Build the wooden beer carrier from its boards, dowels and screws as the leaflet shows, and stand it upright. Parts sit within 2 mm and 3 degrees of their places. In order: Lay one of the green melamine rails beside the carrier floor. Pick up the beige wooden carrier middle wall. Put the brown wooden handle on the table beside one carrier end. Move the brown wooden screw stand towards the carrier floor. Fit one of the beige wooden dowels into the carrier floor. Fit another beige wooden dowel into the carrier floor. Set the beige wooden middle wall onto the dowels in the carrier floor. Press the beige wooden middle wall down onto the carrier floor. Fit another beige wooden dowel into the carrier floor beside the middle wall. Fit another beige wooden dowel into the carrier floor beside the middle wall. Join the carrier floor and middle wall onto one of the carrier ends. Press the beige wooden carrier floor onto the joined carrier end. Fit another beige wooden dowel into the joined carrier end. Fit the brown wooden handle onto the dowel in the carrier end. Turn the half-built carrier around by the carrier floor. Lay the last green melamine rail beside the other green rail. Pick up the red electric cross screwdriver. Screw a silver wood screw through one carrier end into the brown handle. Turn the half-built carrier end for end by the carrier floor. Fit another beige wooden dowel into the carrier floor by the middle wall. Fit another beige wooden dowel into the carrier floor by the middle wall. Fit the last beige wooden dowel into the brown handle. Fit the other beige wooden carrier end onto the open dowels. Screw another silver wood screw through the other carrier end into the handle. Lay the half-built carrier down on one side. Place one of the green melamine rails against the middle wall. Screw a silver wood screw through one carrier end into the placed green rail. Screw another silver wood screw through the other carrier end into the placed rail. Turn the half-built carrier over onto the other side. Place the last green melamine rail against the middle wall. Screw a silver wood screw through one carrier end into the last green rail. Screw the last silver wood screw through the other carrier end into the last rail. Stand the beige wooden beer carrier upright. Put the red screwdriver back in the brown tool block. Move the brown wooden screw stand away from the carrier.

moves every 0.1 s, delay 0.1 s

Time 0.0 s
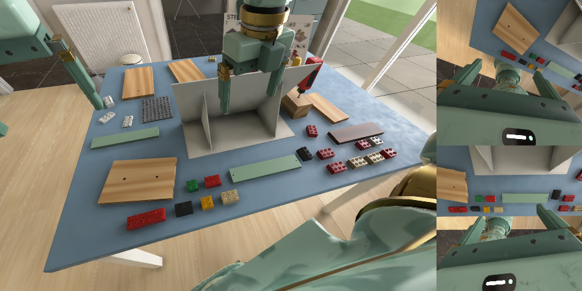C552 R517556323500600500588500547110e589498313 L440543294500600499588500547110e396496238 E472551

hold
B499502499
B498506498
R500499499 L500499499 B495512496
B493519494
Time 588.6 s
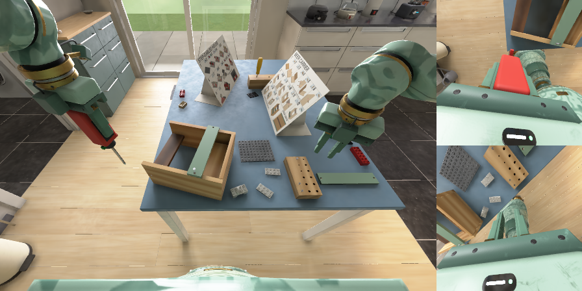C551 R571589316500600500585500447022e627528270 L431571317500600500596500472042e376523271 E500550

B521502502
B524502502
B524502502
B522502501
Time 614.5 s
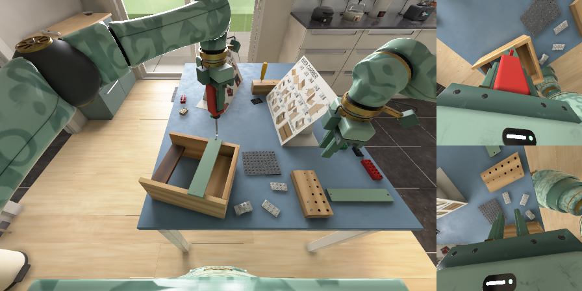C551 R571588317500600500481500402022e627531271 L498580356502600501557500418042e443531308 E500550

hold
hold
L498508499
L498507499
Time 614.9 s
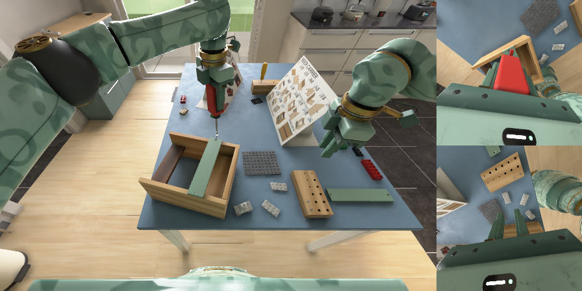C551 R571588317500600500481500402022e627531271 L498580356503600501557499418042e443531308 E500550

hold
hold
hold
L498508499
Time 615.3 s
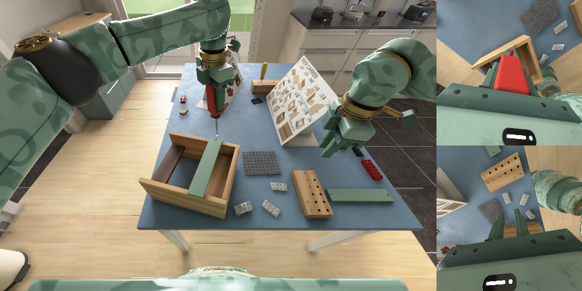C551 R571588317500600500481500402022e627531271 L498580355502600501557499418042e443531308 E500550

hold
hold
hold
hold
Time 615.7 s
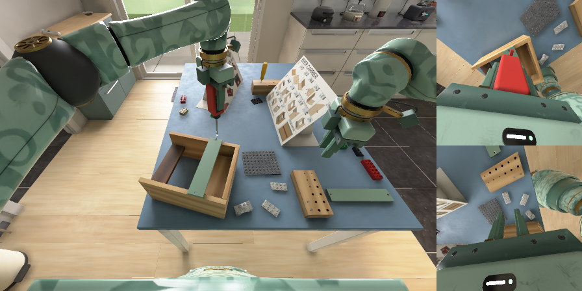C551 R571588317500600500481500402022e627531271 L499580355502600501557500418042e443531308 E500550

L497505500
L497502500
hold
L497502500
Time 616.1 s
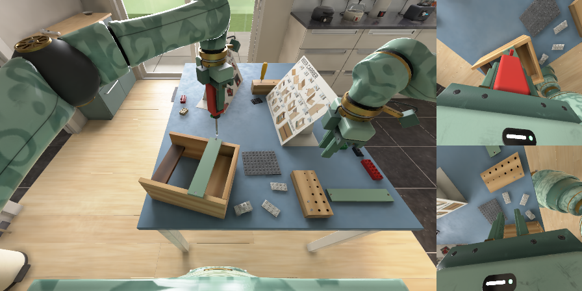C551 R571588317500600500481500402022e627531270 L498580355503600500557499418042e443530307 E500550

L497503499
hold
L498505500
hold
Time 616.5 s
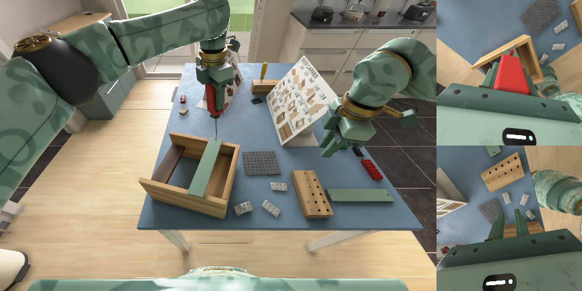C551 R571588317500600500481500402022e627531270 L498580355502600501557499418042e443530307 E500550

L498506499
hold
hold
L498507500
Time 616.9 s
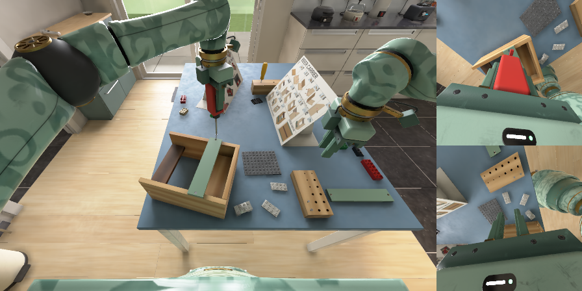C551 R571588317500600500481500402022e627531271 L498580356502600501557499418042e443531308 E500550

hold
hold
L498508499
hold
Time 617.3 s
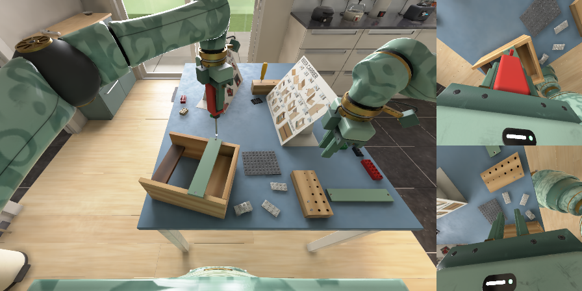C551 R571588317500600500481500402022e627531271 L498580356502600501557499418042e443531308 E500550

hold
hold
hold
L498505499
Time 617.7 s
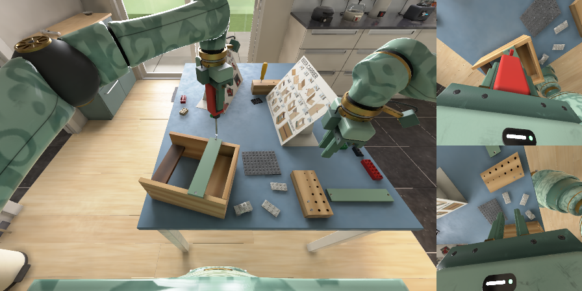C551 R571588317500600500481500402022e627531271 L498580356502600501557500418042e443531308 E500550

L499502499
hold
L499502498
hold
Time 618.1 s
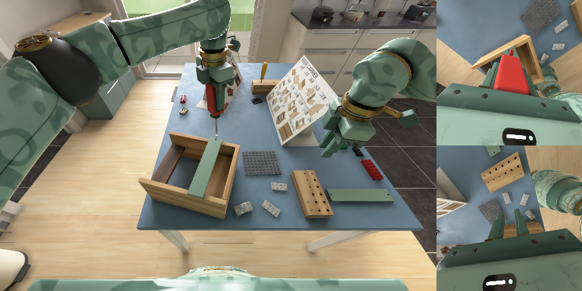C551 R571588317500600500481500402022e627531270 L498580355502600501557499418042e443530307 E500550

L498504498
hold
L499503499
L499504500
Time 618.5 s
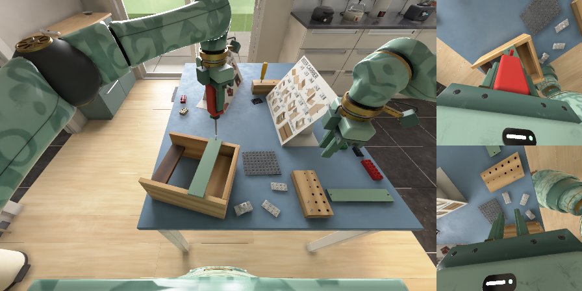C551 R571588317500600500481500402022e627531270 L498580355501600500557499418042e443531307 E500550

hold
L499505500
hold
hold
